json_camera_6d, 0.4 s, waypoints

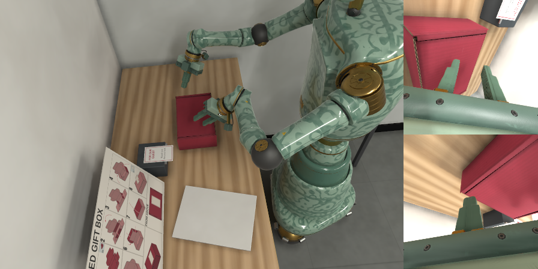R -77 -219 1425, -28 82 49, 83 47 -30, 0. L -3 -56 1284, -67 35 65, -74 -37 -57, 39. Base. Camera 1099, -8 -62 -78
{"right": {"position": [-0.077, -0.219, 1.425], "rotation": [0.472, -0.327, 0.818, 0.834, 0.465, -0.296], "gripper": 0.000}, "left": {"position": [-0.003, -0.056, 1.284], "rotation": [-0.037, 0.861, -0.507, -0.740, -0.365, -0.565], "gripper": 0.039}, "base": [0.000, 0.000, 0.000]}

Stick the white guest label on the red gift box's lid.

{"right": {"position": [-0.080, -0.225, 1.414], "rotation": [0.024, -0.385, 0.922, 0.971, 0.229, 0.070], "gripper": 0.000}, "left": {"position": [-0.047, 0.014, 1.252], "rotation": [0.015, 0.803, -0.596, -0.567, -0.484, -0.667], "gripper": 0.036}, "base": [0.000, 0.000, 0.001]}
